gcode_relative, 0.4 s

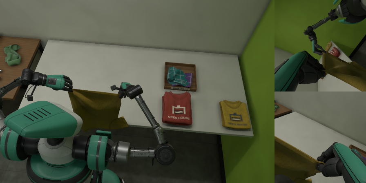R 388 -248 1120, -7 33 -94, 99 12 -3, 0, tips 15 43 124, 22 53 127, 2 48 125, -13 47 122, -28 49 109. L 344 19 1198, 36 -38 -85, 15 93 -35, 0, tips 18 -45 125, 22 -57 127, 5 -46 125, -13 -47 121, -27 -49 109. Base. Camera -360 -400 2262, 57 4 -82, 11 -99 2

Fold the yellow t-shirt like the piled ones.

T1 G91 G1 X11.9 Y34.0 Z-1.2 A-3.8 B-2.9 C0.9 S0.0
T2 G91 G1 X2.0 Y38.8 Z-17.0 A-0.4 B3.1 C2.8 S0.2
